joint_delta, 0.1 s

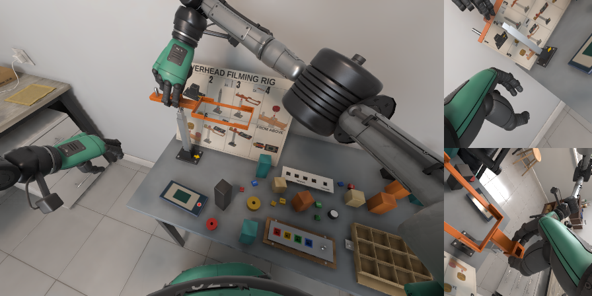R joints 88 -3 -62 39 98 -101 -119, 541 79 270, 24 26 -94, -91 39 -13, 24, tips 15 26 124, 24 66 126, 5 65 125, -10 43 55, -22 42 50. L joints -31 72 18 128 65 -34 -18, 430 283 147, 34 5 -94, -68 71 -21, 40, tips 15 -19 124, 23 -75 126, 6 -74 125, -10 -41 66, -22 -40 59. Torso joints 284. Base. Head -5 46. Camera 116 -7 563, 63 -6 -78, -9 -100 1

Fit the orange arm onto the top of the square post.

R494512461508529518507485t503531488i498482494m500484493r500500500l501499500 L501501497499499502500499t500500500r500500500l500500500 T501 B500500500
